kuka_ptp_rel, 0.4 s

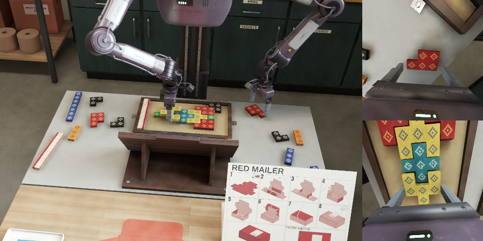R joints 53 23 -125 106 -47 -46 76, 170 -79 30, 1 0 -100, 100 0 1, 89. L joints 0 79 -89 114 -2 -35 31, 80 322 26, 0 -1 -100, -86 -50 1, 101. Torso joints 930. Base. Camera 1594 49 1204, -76 -4 -65, -8 100 2

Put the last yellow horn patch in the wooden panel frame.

R: PTP_REL {A1 -1.02, A2 -0.71, A3 -0.59, A4 -2.32, A5 2.06, A6 0.51, A7 -1.69}
R: GRIP(84.2)
L: PTP_REL {A1 -0.13, A2 -3.46, A3 0.27, A4 -4.03, A5 -0.17, A6 0.13, A7 0.45}
